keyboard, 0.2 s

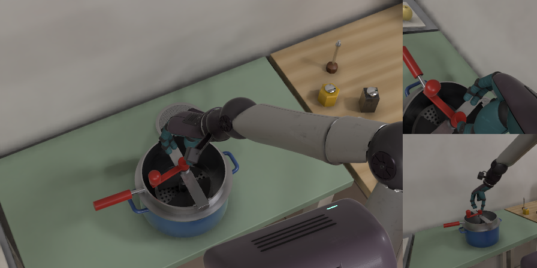R -29 1181 740, -8 100 -5, -77 -3 63, 35, tips 15 22 125, 23 72 126, 6 72 125, -10 40 61, -22 40 55. Camera 1364, 1 83 56, 100 -1 0

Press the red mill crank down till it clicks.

> a7 f3 w7 x1 ring 0 0 1 little 1 -1 3
